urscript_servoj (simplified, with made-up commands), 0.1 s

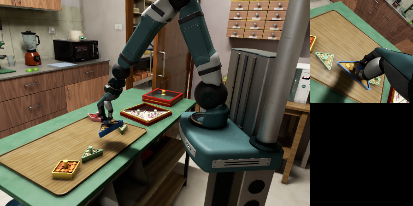R joints 29 16 130 13 14, 437 -180 119, -16 25 -96, 73 -62 -28, 5, tips 17 38 123, 21 61 126, 4 55 124. Torso joints 620. Base. Camera 354 680 519, -13 -93 -34, -99 12 4
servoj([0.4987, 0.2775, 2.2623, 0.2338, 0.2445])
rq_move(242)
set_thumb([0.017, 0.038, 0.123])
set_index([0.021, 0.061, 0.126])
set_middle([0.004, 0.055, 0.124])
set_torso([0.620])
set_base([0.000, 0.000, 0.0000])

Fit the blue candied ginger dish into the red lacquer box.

servoj([0.4985, 0.2768, 2.2620, 0.2348, 0.2447])
rq_move(255)
set_thumb([0.017, 0.045, 0.121])
set_index([0.021, 0.052, 0.123])
set_middle([0.004, 0.055, 0.123])
set_base([0.000, 0.000, 0.0002])
